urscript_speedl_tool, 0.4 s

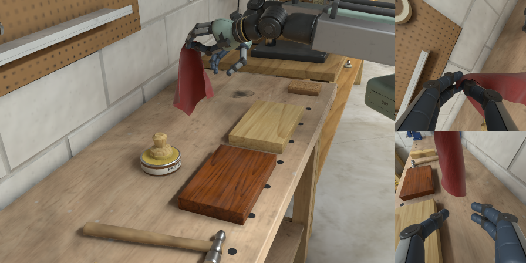R 56 448 1246, -52 62 -59, -76 -1 66, 40, tips 0 -29 145, 12 28 147, -12 28 147. L -31 319 1106, -81 31 51, 46 86 21, 0, tips 0 4 145, 12 -3 148, -12 -1 145. Camera 615, -2 47 88, 100 5 0

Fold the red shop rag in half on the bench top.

speedl(in_tool([0.000, 0.000, 0.000, 0.00, 0.00, 0.00]), a=5) # right
rq_move(173) # right
set_thumb([0.000, 0.000, 0.000]) # right
set_index([0.000, 0.000, 0.000]) # right
set_middle([0.000, 0.000, 0.000]) # right
speedl(in_tool([0.000, 0.000, 0.000, 0.00, 0.00, 0.00]), a=5) # left
rq_move(255) # left
set_thumb([0.000, 0.000, 0.000]) # left
set_index([0.000, 0.000, 0.000]) # left
set_middle([0.000, 0.000, 0.000]) # left
